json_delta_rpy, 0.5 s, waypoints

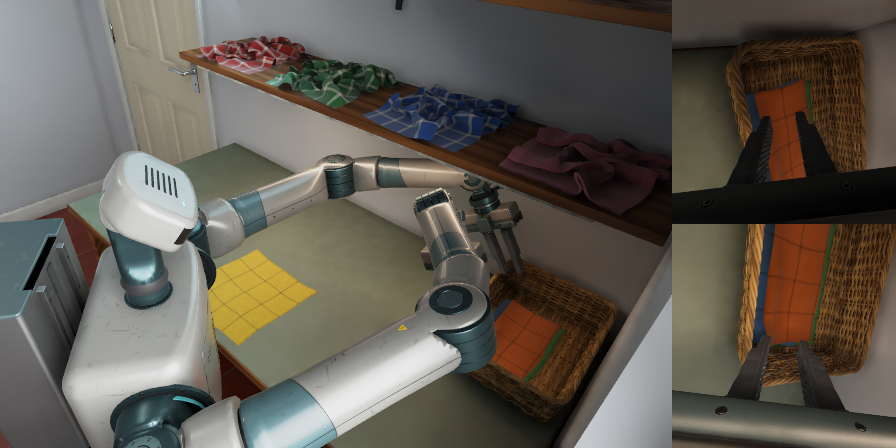R 684 81 918, 37 -33 -87, 50 -72 48, 35. L 846 197 917, 37 -44 -82, 47 -67 57, 30. Base. Camera 208 -545 1647, 20 79 -58, 98 -21 4

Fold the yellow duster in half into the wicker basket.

{"right": {"position": {"x": -52.2, "y": 42.2, "z": 10.0}, "rotation": {"roll": 9.0, "pitch": 1.7, "yaw": 2.4}, "grip": 0.33}, "left": {"position": {"x": -52.2, "y": 42.2, "z": 10.0}, "rotation": {"roll": -0.9, "pitch": -0.4, "yaw": 0.0}, "grip": 0.32}, "base": {"forward": -0.2, "left": 0.3, "turn_left": 0.0}}
